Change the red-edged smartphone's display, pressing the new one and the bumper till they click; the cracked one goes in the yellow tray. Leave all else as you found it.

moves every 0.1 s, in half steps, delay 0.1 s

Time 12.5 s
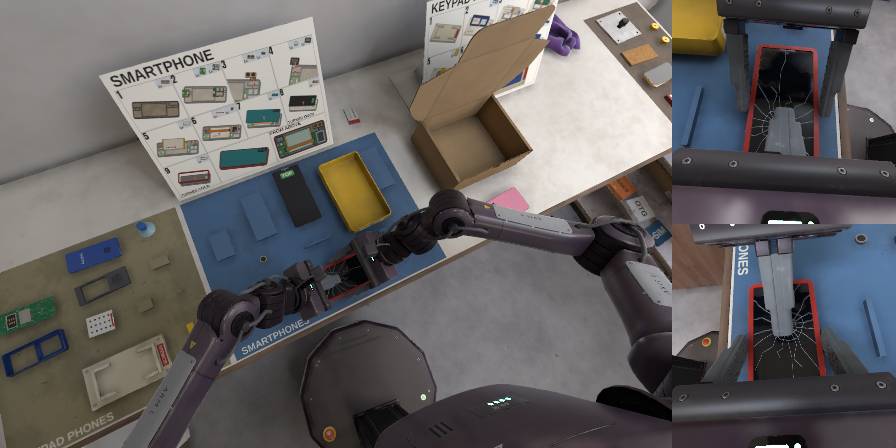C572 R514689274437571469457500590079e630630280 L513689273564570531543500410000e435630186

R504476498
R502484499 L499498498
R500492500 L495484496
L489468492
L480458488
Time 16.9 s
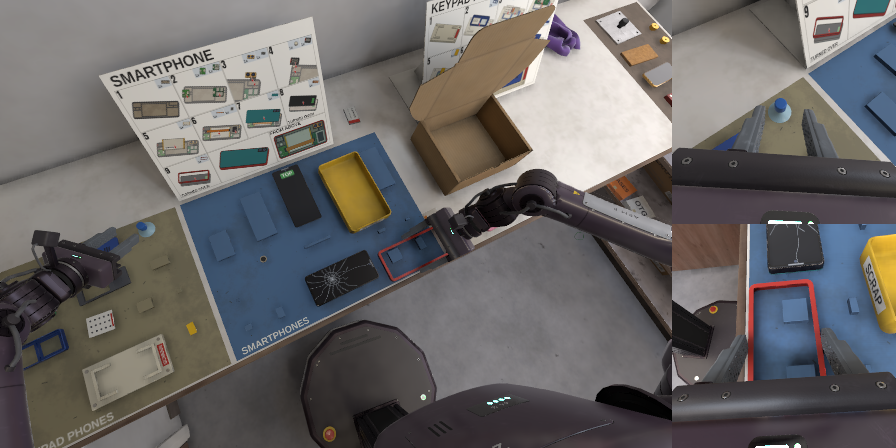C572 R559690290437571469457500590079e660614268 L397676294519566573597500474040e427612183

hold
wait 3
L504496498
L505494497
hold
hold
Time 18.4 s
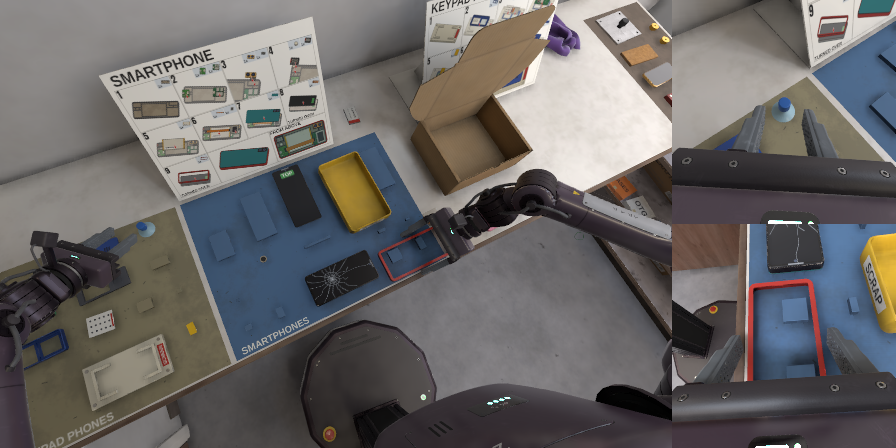C572 R559690290437571469457500590091e660614268 L397676294519566573597500475040e427611182

R498490496 L505506504
R487474493 L508520519498498501500
R472460490 L512534530496498500500
R450452484 L515540535496500502500
R431456478 L514538534496500502500
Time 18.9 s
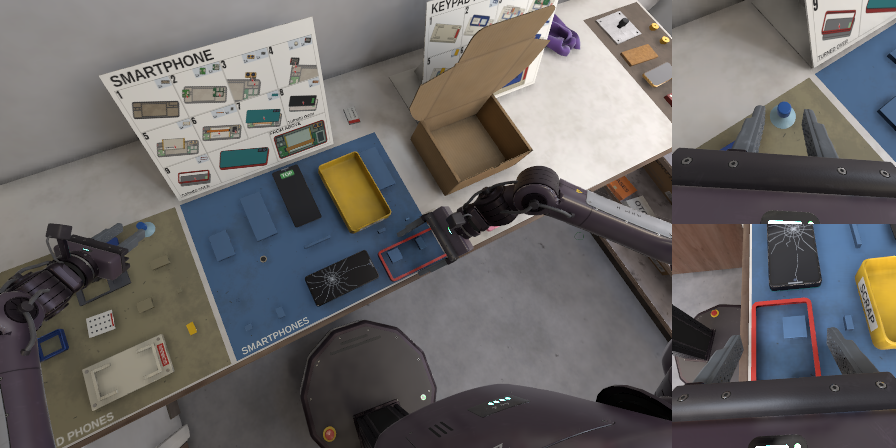C572 R552682288437571469457500590091e658614270 L399683300518568571597500475040e428616190

R416470471499500503500 L510530527498500501500
R415484469 L508516514
R420490470 L505504504
R437494477
R457496484
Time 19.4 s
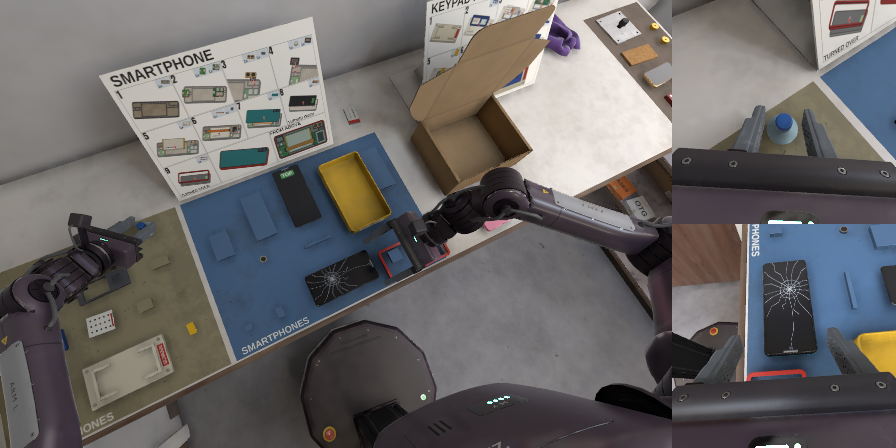C572 R532678281436570469456500590091e647620276 L400687304518568571597500475040e430619195

R477496492
R493498495
L504498498
hold
hold
L504498498500500500460
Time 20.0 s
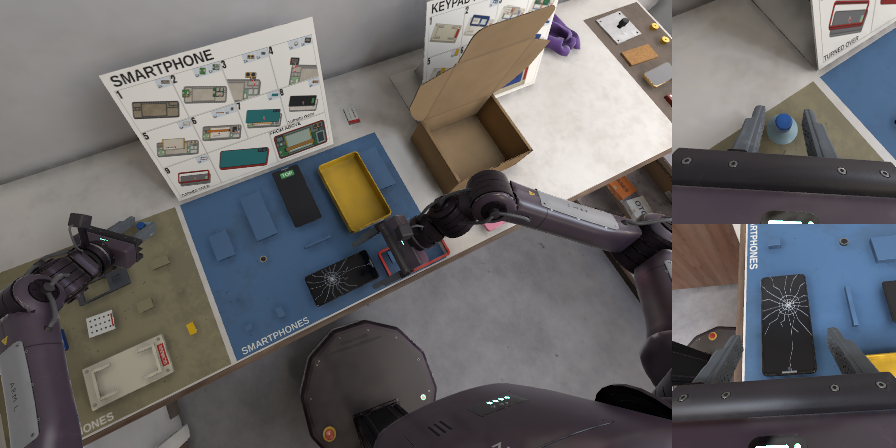C572 R527678279436570469457500590091e643623278 L400687304518568571597500475040e430619195

hold
hold
hold
hold
hold
R498504496 L509488495500502500500
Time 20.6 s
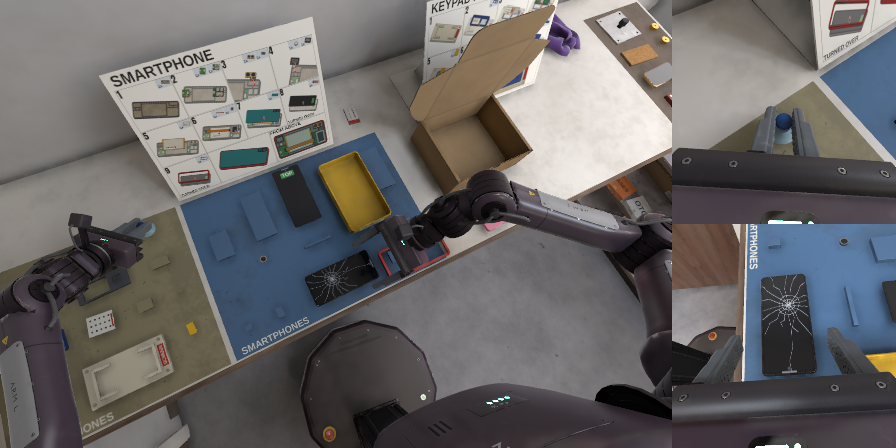C572 R527678280436570469457500590091e643623278 L400687304518568571597500475016e430619195

R490514494 L519472492500504500500
R480526488 L535454490500506500500
R469534485 L554442487500510500500
R469536485 L574444480500516500500
R477534487 L592462477500520500500
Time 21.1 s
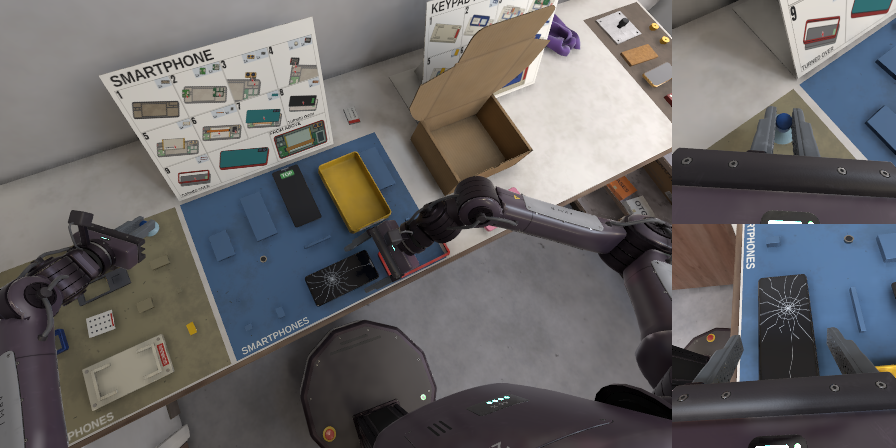C572 R522683278436570469457500590091e638626279 L407679302521568570596500471016e428615188

R484528491 L605480475500522500500
R489522492 L608490473502524499500
R495514496 L608496473502524499500
L608498473500524500500
L610498472500524500500
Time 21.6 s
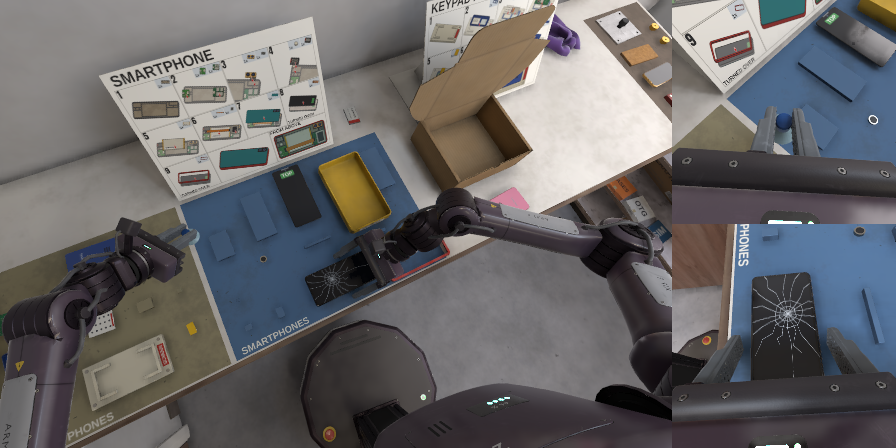C572 R517691275436570469457500590091e634630279 L435674295535568564588500452016e427609178

L607498471500524500500
L607498471499524498500
L607498471500524500500
L607498471500524500500
L608498473500522500500
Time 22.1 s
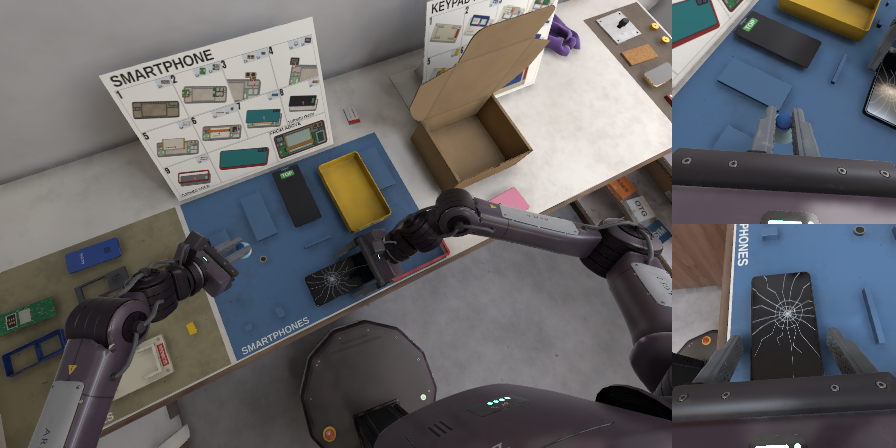C572 R517691275436570469457500590091e634630279 L464674288548568554574500433016e427608176

L608498473500522500500e508536514
L607498471500524500500
L605498470500524500500
L605498470500524500500
L601500472500522500500
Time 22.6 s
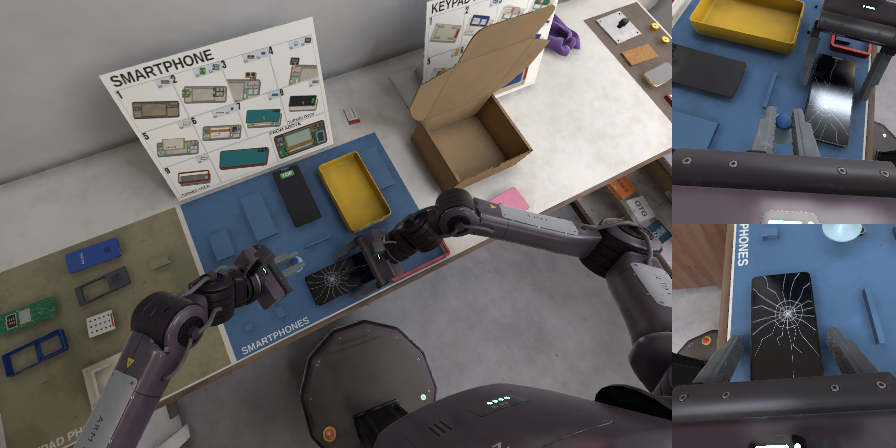C572 R517691275436570469457500590091e634630279 L493674280559568542558500419016e428616180

L591504475500520500500
L571510480499516498500
L547514486499510498500
L525514491
L509506495500502500500
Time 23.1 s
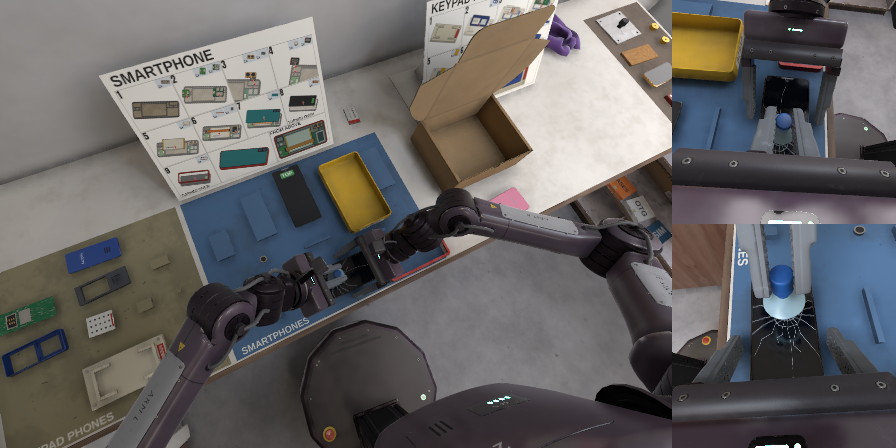C572 R517691276436570469457500590091e634630279 L515676275566568532544500410016e432625187

hold
hold
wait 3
L500500500
hold
hold
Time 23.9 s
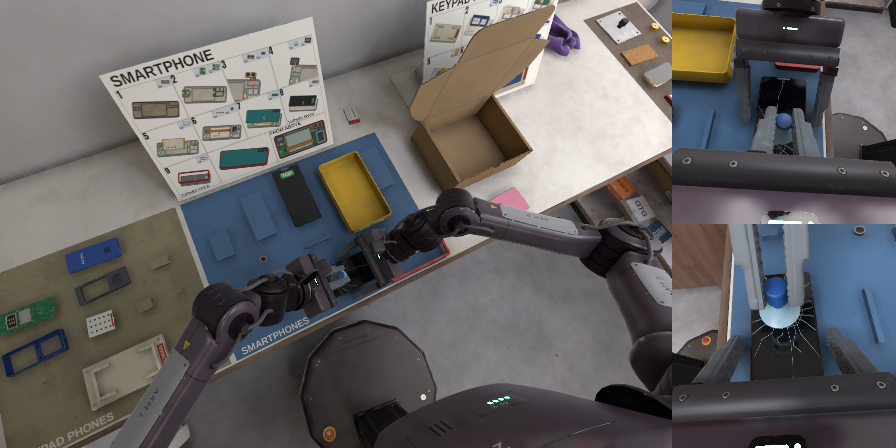C572 R517691275436570469457500590091e634630279 L515677274566568531543500410016e433626188

hold
R501500497500500500460
R501500497500500500460
R501498497500500500460
R502498499
hold
R502498499502500499460
R502498499502500499490
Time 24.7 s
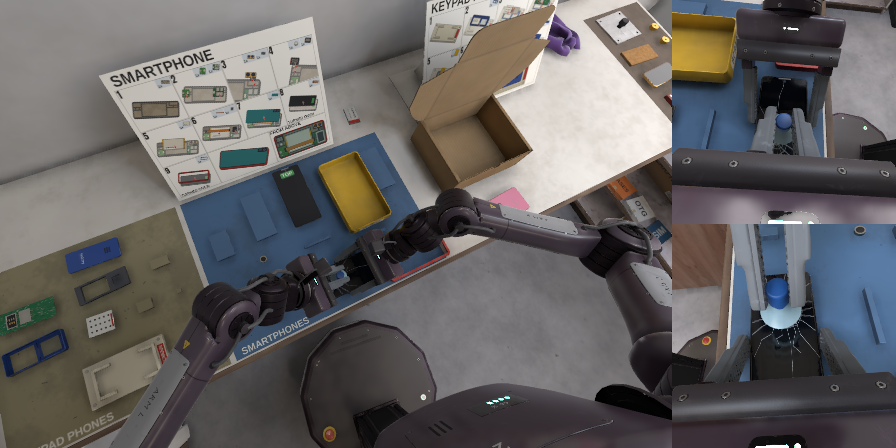C572 R517691275436570469457500590075e633630279 L515677274566568531543500410016e433626188

R502500499500500500490
R502500499500500500490 L505506502
L514520504
L515528506
L511528503
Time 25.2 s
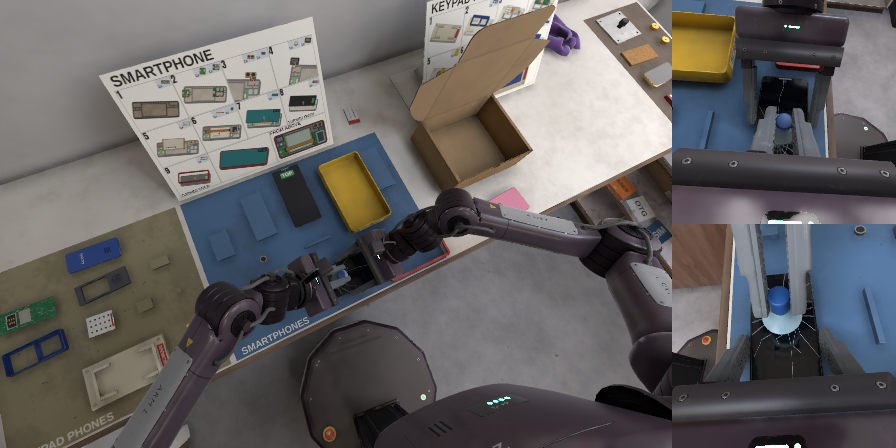C572 R517691275436571469457500590075e633630279 L516679275566568531543500410016e434628189

L507524501501500502500
L504522500
hold
R502502499 L499492498
L499482498
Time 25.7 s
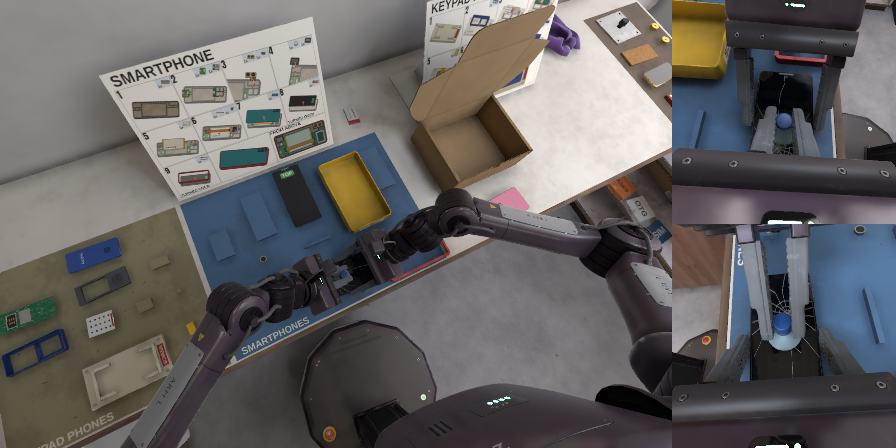C572 R517691275436571469457500590075e633630279 L518685276566568532543500410016e435631189

R502504499 L502474499
L502474499
L502474499
L501480497
hold
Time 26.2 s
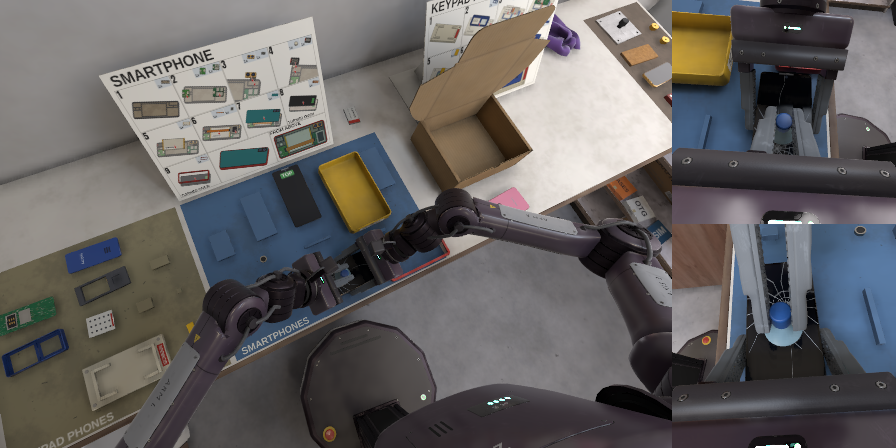C572 R517691275436570469457500590075e633630279 L518679276566568531543500410016e434629190

hold
hold
R502498499500500500500
hold
L502498499
hold
R501500497500500500517
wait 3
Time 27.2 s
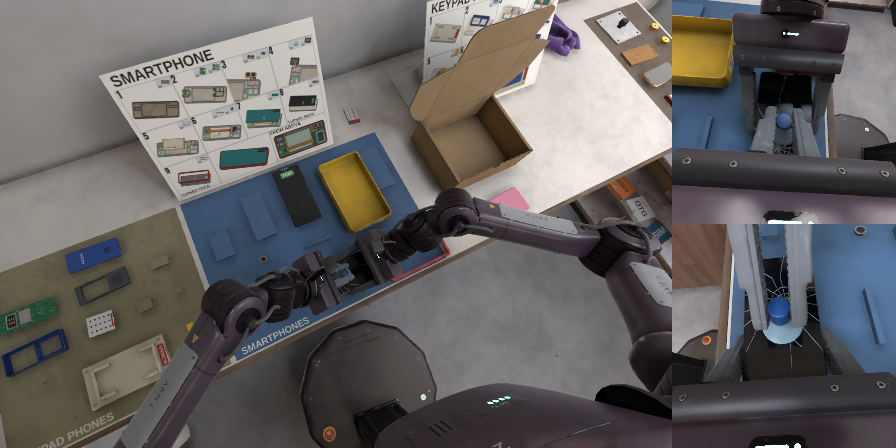C572 R517691275436570469456500590075e633630279 L518678276566568531543500410016e434629190

hold
hold
R508496502 L495496496
R524492510 L480490488
R543484520 L466484484500496500500
